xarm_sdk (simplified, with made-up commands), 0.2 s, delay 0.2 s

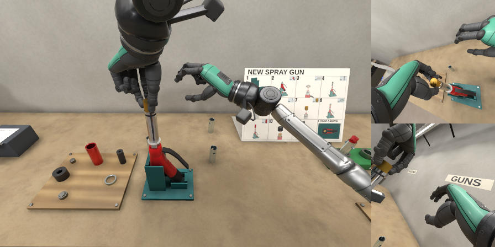R 647 3 1012, 42 76 -49, 25 43 87, 45, tips 15 17 124, 23 77 125, 6 77 125, -10 40 66, -22 39 59. L 507 81 1038, 0 0 -100, -81 -58 0, 16, tips 14 -31 124, 24 -63 126, 6 -61 125, -10 -40 62, -21 -39 56. Base. Head 0 22. Camera 201 0 1209, 81 0 -59, 0 -100 0
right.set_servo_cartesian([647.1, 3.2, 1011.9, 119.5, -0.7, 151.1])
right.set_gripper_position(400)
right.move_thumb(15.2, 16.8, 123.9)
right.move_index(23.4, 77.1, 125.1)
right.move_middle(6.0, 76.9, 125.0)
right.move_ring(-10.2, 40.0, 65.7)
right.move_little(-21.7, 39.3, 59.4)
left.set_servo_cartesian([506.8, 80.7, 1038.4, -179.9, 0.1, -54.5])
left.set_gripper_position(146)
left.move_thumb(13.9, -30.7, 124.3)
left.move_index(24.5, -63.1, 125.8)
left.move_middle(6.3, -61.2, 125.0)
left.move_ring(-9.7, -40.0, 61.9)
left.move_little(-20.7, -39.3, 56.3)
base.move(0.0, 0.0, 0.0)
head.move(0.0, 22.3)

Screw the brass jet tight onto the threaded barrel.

right.set_servo_cartesian([647.5, 2.9, 1011.2, 119.5, -0.7, 151.1])
right.set_gripper_position(403)
right.move_thumb(15.3, 16.5, 124.0)
right.move_index(23.8, 77.0, 125.2)
right.move_middle(6.0, 77.3, 125.1)
right.move_ring(-10.3, 40.0, 66.3)
right.move_little(-20.7, 38.8, 59.6)
left.set_servo_cartesian([509.8, 81.8, 1037.8, -180.1, 0.3, -102.4])
left.set_gripper_position(13)
left.move_thumb(18.0, -49.7, 118.3)
left.move_index(22.6, -51.6, 121.9)
left.move_middle(6.1, -54.5, 122.3)
left.move_ring(-9.6, -40.9, 57.5)
left.move_little(-21.0, -40.3, 52.9)
